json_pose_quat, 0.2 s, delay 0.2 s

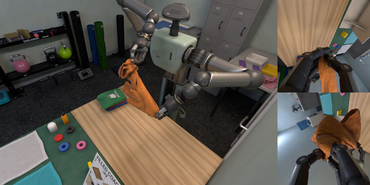R 508 56 1381, 82 31 -48, -54 19 -82, 0, tips 0 -5 144, 23 -1 145, 0 12 150, -23 -6 143. L 519 279 1132, 40 -43 -81, 91 9 40, 0, tips 0 9 145, 23 7 143, 0 -8 149, -23 2 144. Base. Camera 1040 601 1824, -55 -51 -66, -70 71 3
{"right": {"position": [0.508, 0.056, 1.381], "rotation": [0.467, -0.602, 0.613, -0.209], "gripper": 0.000, "thumb": [0.000, -0.005, 0.144], "index": [0.023, -0.001, 0.145], "middle": [0.000, 0.012, 0.150], "ring": [-0.023, -0.006, 0.143]}, "left": {"position": [0.519, 0.279, 1.132], "rotation": [0.307, 0.675, 0.671, -0.008], "gripper": 0.000, "thumb": [0.000, 0.009, 0.145], "index": [0.023, 0.007, 0.143], "middle": [0.000, -0.008, 0.149], "ring": [-0.023, 0.002, 0.144]}, "base": [0.000, 0.000, 0.000]}

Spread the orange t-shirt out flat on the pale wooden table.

{"right": {"rotation": [0.466, -0.602, 0.613, -0.210], "thumb": [0.000, 0.007, 0.137], "index": [0.023, -0.006, 0.143], "middle": [0.000, -0.006, 0.143]}, "left": {"position": [0.517, 0.248, 1.114], "rotation": [0.306, 0.676, 0.669, -0.028], "thumb": [0.000, -0.005, 0.137], "middle": [0.000, 0.007, 0.143]}}
